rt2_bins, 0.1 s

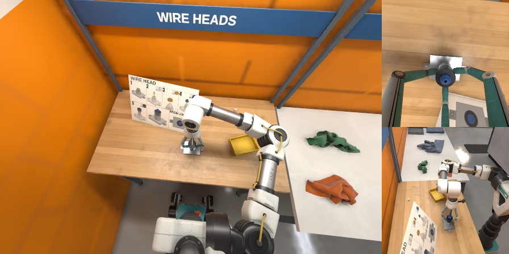R 452 23 75, 0 0 -100, 44 90 0, 39, tips 0 -26 198, 23 13 199, -22 13 199. Base. Head 5 62. Camera 127 0 904, 46 4 -89, 9 -100 0

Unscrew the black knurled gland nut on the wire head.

0 128 128 128 128 128 127 196 128 126 128 129 128 127 127 129 127 128 128 128 128 128
